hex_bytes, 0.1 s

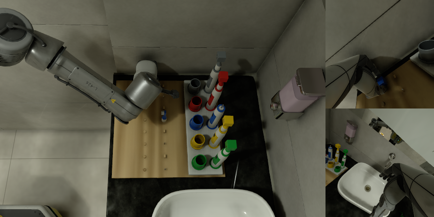R -3 538 -74, 0 100 0, 100 0 0, 104, tips 9 -10 133, 25 112 135, 7 113 135, -11 113 131. L -1 898 475, 0 100 8, 1 8 -100, 11, tips 15 -32 134, 17 -71 136, 7 -47 80, -11 -43 71. Camera 926, 4 92 39, 100 -5 0

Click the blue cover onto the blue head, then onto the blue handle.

800800800800800800000800800800800800800800800800800800800800800800800800800F218037ED800800815800800800800800800800
